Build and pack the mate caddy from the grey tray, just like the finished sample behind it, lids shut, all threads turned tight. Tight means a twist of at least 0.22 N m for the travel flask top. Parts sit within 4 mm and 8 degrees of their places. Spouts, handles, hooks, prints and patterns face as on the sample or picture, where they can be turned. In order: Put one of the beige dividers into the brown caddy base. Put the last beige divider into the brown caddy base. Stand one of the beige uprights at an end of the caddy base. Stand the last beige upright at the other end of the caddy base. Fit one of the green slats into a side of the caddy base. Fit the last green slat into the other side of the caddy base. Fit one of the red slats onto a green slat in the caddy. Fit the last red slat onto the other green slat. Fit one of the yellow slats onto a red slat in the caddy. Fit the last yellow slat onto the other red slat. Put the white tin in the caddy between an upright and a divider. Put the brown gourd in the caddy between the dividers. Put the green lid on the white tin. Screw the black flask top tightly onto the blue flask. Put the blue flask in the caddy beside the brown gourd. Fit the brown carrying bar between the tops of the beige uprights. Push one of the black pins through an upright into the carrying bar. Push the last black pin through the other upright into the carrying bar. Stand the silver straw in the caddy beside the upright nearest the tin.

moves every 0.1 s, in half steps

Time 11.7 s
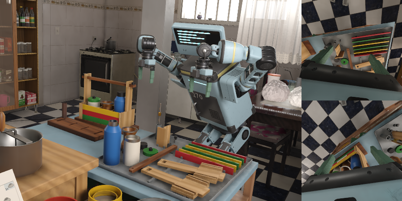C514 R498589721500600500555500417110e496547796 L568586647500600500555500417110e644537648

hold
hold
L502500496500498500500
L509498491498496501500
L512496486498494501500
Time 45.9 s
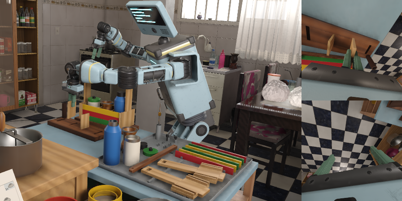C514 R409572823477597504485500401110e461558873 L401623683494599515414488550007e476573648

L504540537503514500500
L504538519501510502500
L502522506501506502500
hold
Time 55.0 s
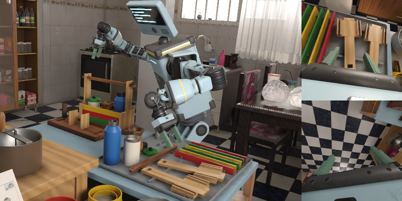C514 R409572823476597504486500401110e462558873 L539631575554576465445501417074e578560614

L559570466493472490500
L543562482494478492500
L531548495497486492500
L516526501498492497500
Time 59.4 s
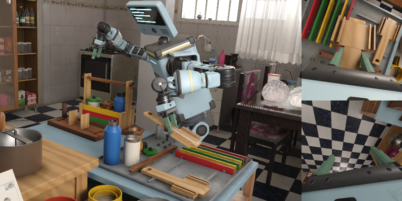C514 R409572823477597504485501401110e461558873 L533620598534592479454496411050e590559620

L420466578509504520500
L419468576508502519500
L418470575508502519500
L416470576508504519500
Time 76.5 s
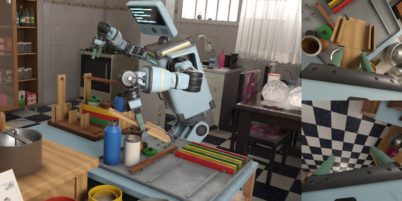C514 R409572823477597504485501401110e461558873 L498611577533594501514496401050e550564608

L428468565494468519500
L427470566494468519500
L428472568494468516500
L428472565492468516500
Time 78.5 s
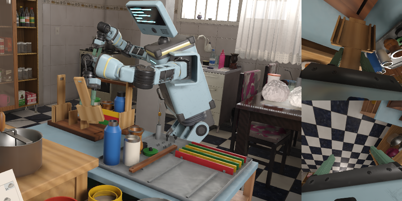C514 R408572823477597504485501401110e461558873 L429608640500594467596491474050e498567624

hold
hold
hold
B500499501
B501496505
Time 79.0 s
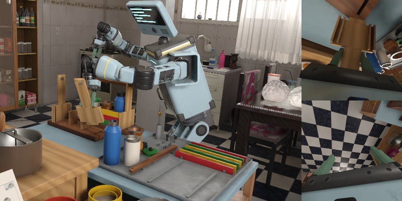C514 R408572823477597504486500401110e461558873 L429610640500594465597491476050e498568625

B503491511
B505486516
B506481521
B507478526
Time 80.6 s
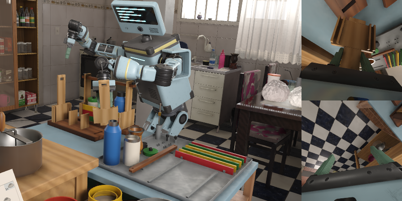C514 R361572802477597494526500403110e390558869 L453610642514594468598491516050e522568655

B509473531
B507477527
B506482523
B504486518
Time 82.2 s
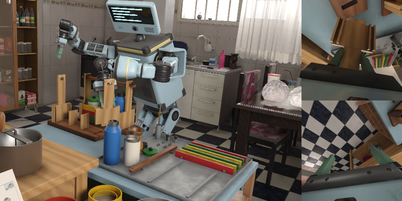C514 R350572793478597492536501407110e371558863 L455610645523592467592490537050e518565666

L467500519485472493500e434476517
L469500522484472492500e436478520
L470500523486470490500e432480526
L471506528486470488500e431486531
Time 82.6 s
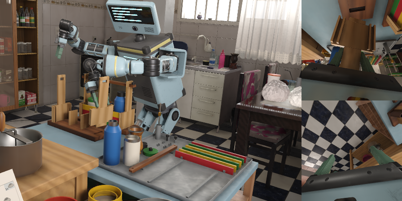C514 R350572793478597492536501407110e371558863 L447611650538585464579490560050e503560670

L472504530486472488500e429488535
L477514531488472489500e436494535
L487522526490474490500e444502532
L494520519491480491500e461504525
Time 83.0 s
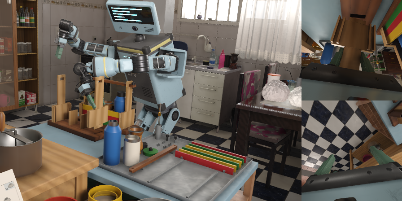C514 R350572793478597492536501407110e371558863 L442613656553578466564490577050e489559678

L499516513494486495500e474506516
L502508506498492497500e489502508
L501502502
hold
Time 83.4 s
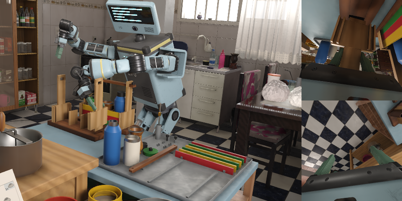C514 R350572793478597492536500407110e371558863 L442616658558575468558490581050e486560680

hold
L500508497
L500516497e495500503
L502518499e495496503
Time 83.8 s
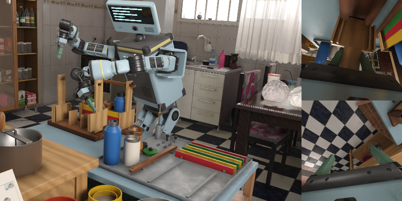C514 R350572793478597492536500407110e371558863 L442618657558575468558490581050e485560680

L500510500e495492503
L500506503e492496503
L498502501e495494503
L503504498e498492501
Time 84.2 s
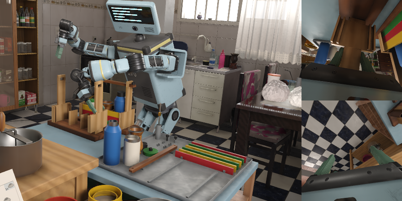C514 R350572793478597492536500407110e371558863 L443619657558575468558490581050e485559681

L505504497e502490499
L503504498499500498500
L498500497498500494500
L490500497495500493500
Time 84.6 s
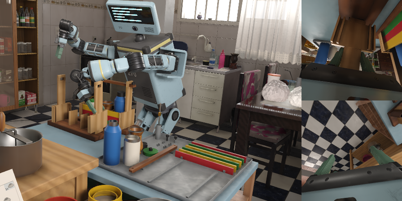C514 R350572793478597492536500407110e371558863 L442620657559574468558488581050e484558682

L486500498493500493500
L488502501489502495500
L492504503488502501500
L497506502489500505500
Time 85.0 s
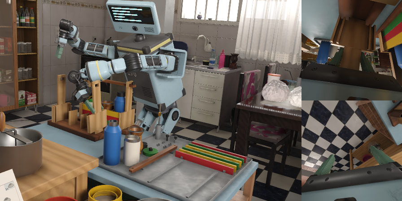C514 R350572793478597492536500407110e371558863 L441619658562570465558489581050e480559685

L499510498492500506500
L500516497
L499518498
L500518500495500503500
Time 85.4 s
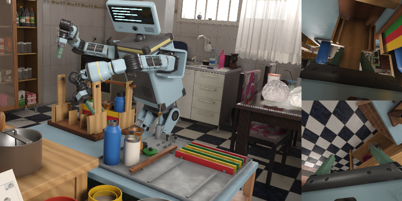C514 R350572793478597492536500407110e371558863 L441621659561570463558492581050e480560684

L500518500
L500514497
hold
hold
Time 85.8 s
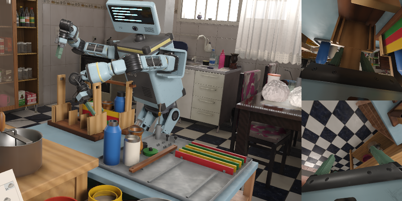C514 R350572793478597492536500407110e371558863 L441622659561570463558493581050e480560684

L504506502493500507500
L509508509488500511500
L509512509
L505516504
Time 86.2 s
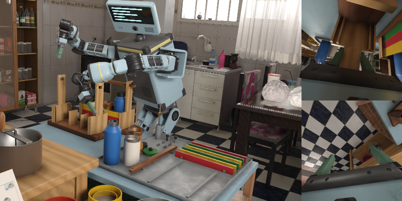C514 R350572793478597492536500407110e371558863 L443623660558570459558500582050e483559682

L504520502501500502500
L503520500
L503520500
hold
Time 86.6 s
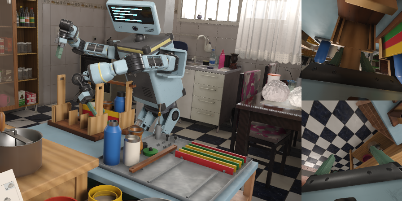C514 R350572793478597492536500407110e371558863 L443624660558570459558500582050e483560682

L503512500
L500504500
hold
L500502500
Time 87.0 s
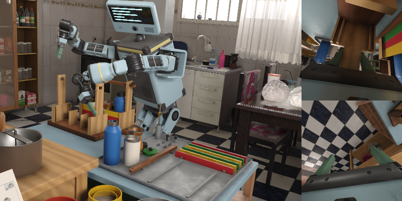C514 R350572793478597492536500407110e371558863 L443624660558570459558500582050e483560682

L500502500500500500500
hold
L500504500500500500517
hold
hold
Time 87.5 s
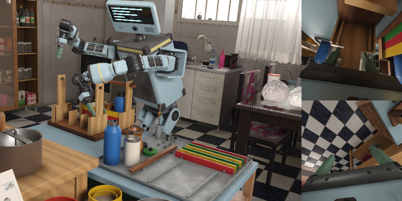C514 R350572793478597492536500407110e371558863 L443624660558570459558500582067e483560682

hold
hold
hold
L492490506
L482478513e485486513
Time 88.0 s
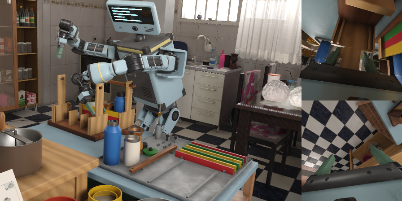C514 R350572793478597492536500407110e371558863 L442624661558570459558500582067e483560682

L471466521e476480522
L466456524501500502500e472470527
L468440527507500510500e489452515
L474426526513500518500e508432504
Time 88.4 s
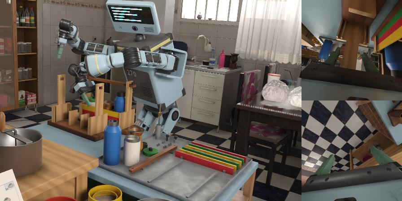C514 R350572793478597492536500407110e371558863 L435612667554575461558500581067e479552687

L485416528516498523500e528422495
L493406529518498526500e543424485
L505406528520500528500e561422482
L517410525521500527500e569428481
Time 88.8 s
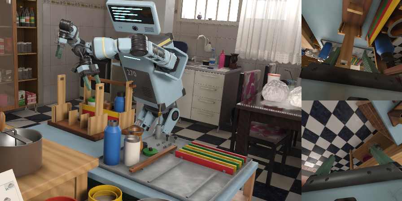C514 R350573793478597492536501407110e371558863 L434592673538588472558501582067e488535684

L535414519520498525500e585444472
L551424510518498526500e601460463
L568446496520498528500e618480456
L581466487521498527500e631498457
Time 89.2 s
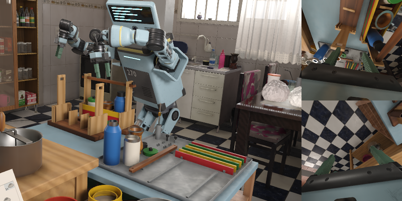C514 R350572793478597492536500407110e371558863 L447577674519597486557501582067e509526677

L587484478520498528500
L590498471520500528500
L592510464515500521500
L591518458510500510500
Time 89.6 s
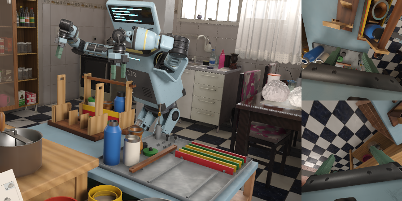C514 R350572793478597492536500407110e371558863 L467578668501600498557501582067e539533669

L588522455505500504500
L589526452
L589530450
L588532451
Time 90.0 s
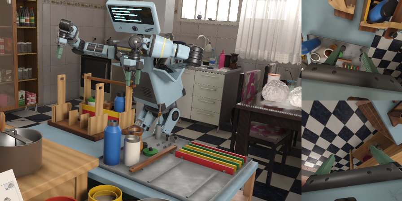C514 R350572793478597492536500407110e371558863 L486583657499600500557500582067e559543670

L588532451
L586534452
L585536450
L585538450
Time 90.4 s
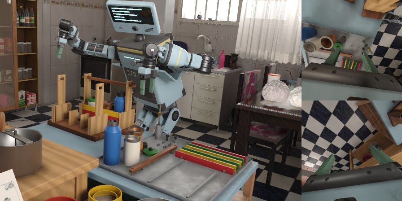C514 R350572793478597492536500407110e371558863 L505591646499600500557500582067e573553673

L585540450
L583540451
L582540450
L582540450
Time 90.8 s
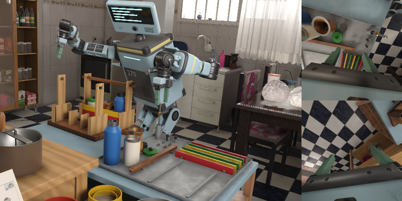C514 R350572793478597492536500407110e371558863 L523600635499600501557500582067e583560679

L582542450
L582544450
L580544451
L580544451
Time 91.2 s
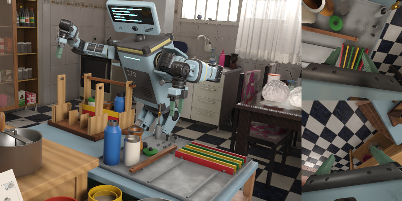C514 R350572793478597492536500407110e371558863 L541610624499600501557500582067e589564683

L582544453e510516510
L582546453
L580548454
L580548454
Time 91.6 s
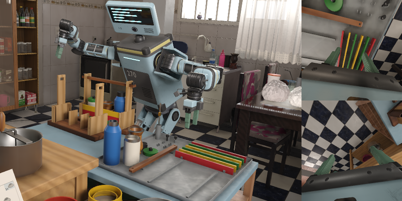C514 R350572793478597492536500407110e371559862 L558620614498600501557500582067e590566684

L580550454499500498500
L577554456
L570558461e470488475
L562562466e459490470
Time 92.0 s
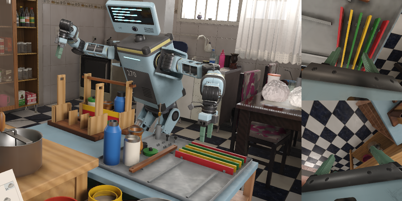C514 R350572793478597492536500407110e371559863 L575632605499600501557500582067e586565681

L544554476e463498472
L525546487e473506480
L508524494
hold
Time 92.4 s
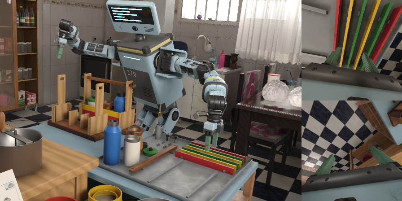C514 R350572793478597492536501407110e371558863 L579640602499600500557501582067e580565677

hold
L500502500
hold
hold
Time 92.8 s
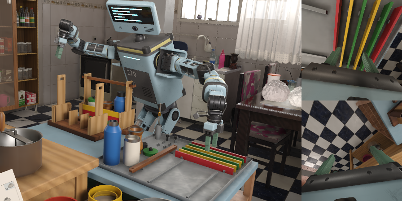C514 R350572793478597492536500407110e371558863 L579640602499600500557501582067e580565677

L500502500500500500460
L501506502500500500460
L501508502500500500460
L501510502
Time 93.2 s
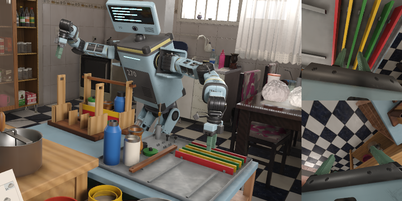C514 R350572793478597492536500407110e371558863 L580642602499600500557501582028e580565677

L501518502
L502526503
L501532502
L501536502
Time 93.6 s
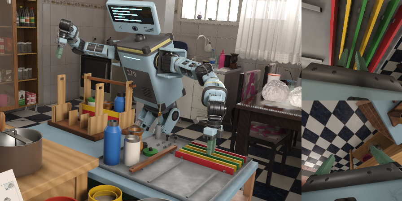C514 R350572793478597492536500407110e371558863 L580648603499600500557501582024e578566676

L500532500
L500522500
L500512500
hold
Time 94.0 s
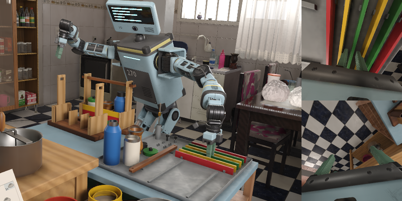C514 R350572793478597492536500407110e371558863 L580652603499600500557501582024e576568674

hold
hold
L500500500499500498476
hold
L500500500500500500500
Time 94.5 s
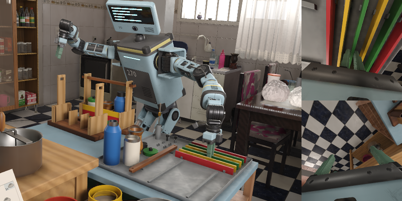C514 R350572793478597492536500407110e371558863 L580652603500600499557501582008e576568675

hold
hold
hold
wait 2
L500486500
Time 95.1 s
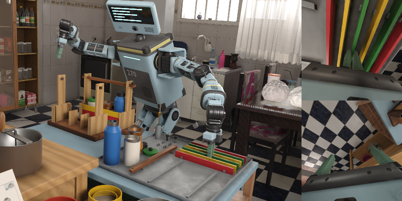C514 R350572793478597492536500407110e371558863 L580652603500600499557501582007e576568674

L500470500
L498454501
L491444504
L470442516502500499500
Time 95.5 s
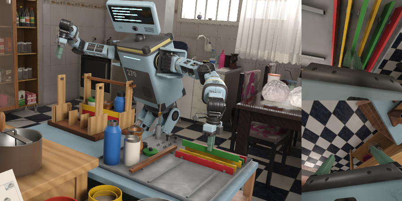C514 R350572793478597492536500407110e371558863 L578641604499600500557501582007e581565677

L448446527
L430450537502500499500
L422454542502500499500
L417458546502500499500
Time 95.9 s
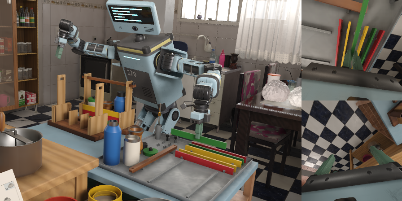C514 R350572793478597492536500407110e371558863 L565632611501600500557499582007e589565683

L414462548
L414464548504500499500
L414464548
L412464549
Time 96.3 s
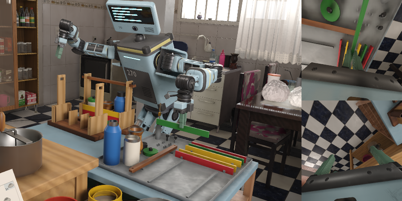C514 R350572793478597492536501407110e371558863 L545622623502600502557497582007e589564684

L414466548503500500500
L414468548504502499500
L413468547
L411468548502500499500
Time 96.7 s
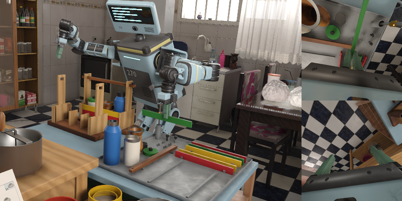C514 R350572793478597492536501407110e371558863 L526615633503600503557496582007e585562680

L412468549
L414468548502500499500
L414470548504500499500e451478468
L412472549e447474469
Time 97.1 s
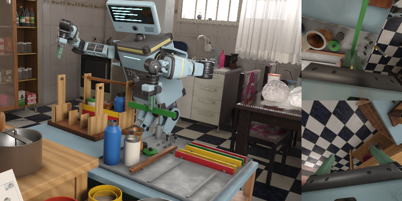C514 R350572793478597492536500407110e371558863 L507608644504600505557493582007e576559674

L412472549
L412474549502500499500
L412474549
L411476550504502499500
